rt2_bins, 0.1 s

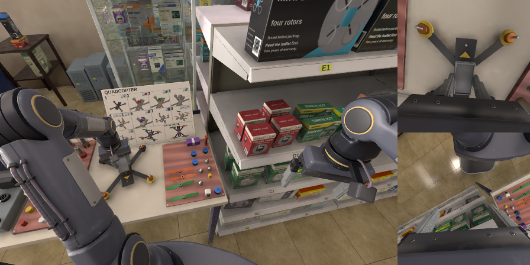R 307 -204 305, 0 0 -100, 0 100 0, 110. L 394 442 63, 0 0 -100, -60 80 0, 41. Base. Camera 51 19 701, 68 16 -72, 23 -97 0

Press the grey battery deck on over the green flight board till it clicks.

0 128 128 128 128 128 128 0 128 128 126 128 128 128 183 128 128 128
